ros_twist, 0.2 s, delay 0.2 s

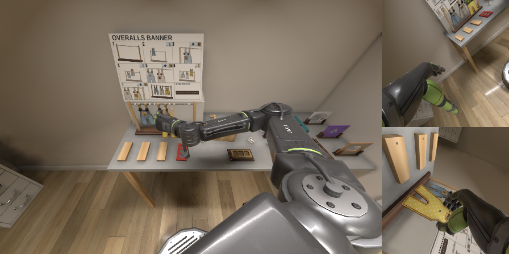R 548 -172 167, 82 -45 -35, 47 88 -3, 45, tips 15 15 124, 21 75 126, 4 75 125, -12 74 122, -28 72 109. L 328 483 239, 0 -1 -100, -81 58 -1, 96, tips 15 12 123, 21 -106 124, 4 -106 125, -13 -107 122, -28 -104 102. Base. Head -30 44. Camera 93 -39 563, 63 -36 -69, -49 -87 0

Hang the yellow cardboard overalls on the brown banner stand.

right_twist: {linear: {x: 0.066, y: -0.115, z: 0.006}, angular: {x: -0.15, y: -0.32, z: 0.01}}
right_gripper: {position: 0.030}
right_thumb: {thumb_x: 0.000, thumb_y: 0.000, thumb_z: 0.000}
right_index: {index_x: 0.000, index_y: 0.000, index_z: 0.000}
right_middle: {middle_x: 0.000, middle_y: 0.000, middle_z: 0.000}
right_ring: {ring_x: 0.000, ring_y: 0.000, ring_z: 0.000}
right_little: {little_x: 0.000, little_y: 0.000, little_z: 0.000}
left_twist: {linear: {x: -0.003, y: -0.001, z: 0.001}, angular: {x: 0.00, y: 0.00, z: 0.00}}
left_gripper: {position: 0.096}
left_thumb: {thumb_x: 0.000, thumb_y: 0.000, thumb_z: 0.000}
left_index: {index_x: 0.000, index_y: 0.000, index_z: 0.000}
left_middle: {middle_x: 0.000, middle_y: 0.000, middle_z: 0.000}
left_ring: {ring_x: 0.000, ring_y: 0.000, ring_z: 0.000}
left_little: {little_x: 0.000, little_y: 0.000, little_z: 0.000}
cmd_vel: {linear: {x: 0.000, y: 0.000}, angular: {z: 0.00}}
head: {pan: 0.00, tilt: 0.00}
